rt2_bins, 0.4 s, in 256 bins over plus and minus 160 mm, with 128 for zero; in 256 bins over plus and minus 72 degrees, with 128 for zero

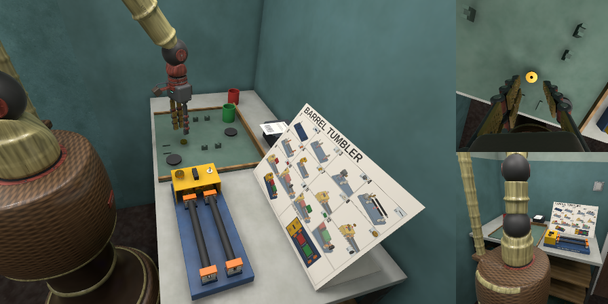R 452 220 91, 1 -1 -100, 49 -87 1, 41. Base. Camera 461 -590 604, 17 77 -62, 98 -18 4

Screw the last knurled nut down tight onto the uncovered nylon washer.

0 128 128 122 128 128 128 176 128 128 128
